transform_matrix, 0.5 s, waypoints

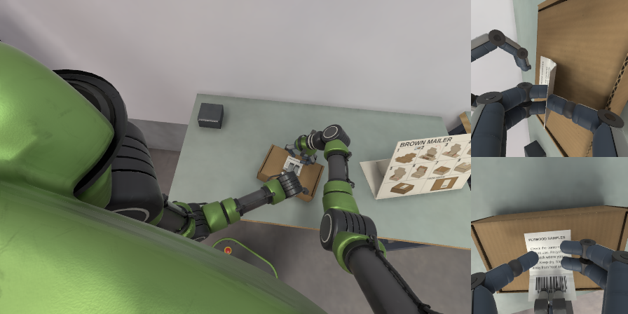R 604 35 117, -1 3 -100, 9 -100 -4, 26, tips 0 -22 130, 12 21 131, -12 21 131. L 536 32 112, 83 9 -56, -55 -6 -83, 0, tips 0 4 126, 12 -7 130, -12 -7 130. Base. Camera 88 35 969, 39 25 -89, 53 -85 0
right matrix: 0.996 0.090 -0.010 0.604 0.090 -0.995 0.035 0.035 -0.006 -0.036 -0.999 0.117; gripper: 0.026; thumb: 0.000 -0.022 0.130; index: 0.012 0.021 0.131; middle: -0.012 0.021 0.131
left matrix: 0.103 -0.554 0.826 0.536 -0.995 -0.057 0.086 0.032 -0.001 -0.831 -0.557 0.112; gripper: 0.000; thumb: 0.000 0.004 0.126; index: 0.012 -0.007 0.130; middle: -0.012 -0.007 0.130
base: 0.000 0.000 0.000

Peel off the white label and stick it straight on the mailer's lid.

right matrix: 0.996 0.089 -0.009 0.602 0.089 -0.995 0.037 0.039 -0.006 -0.037 -0.999 0.084; index: 0.012 0.022 0.131; middle: -0.012 0.022 0.131
left matrix: 0.103 -0.554 0.826 0.537 -0.995 -0.057 0.086 0.033 -0.001 -0.830 -0.557 0.112; thumb: 0.000 -0.002 0.126; index: 0.012 0.010 0.113; middle: -0.012 0.010 0.113
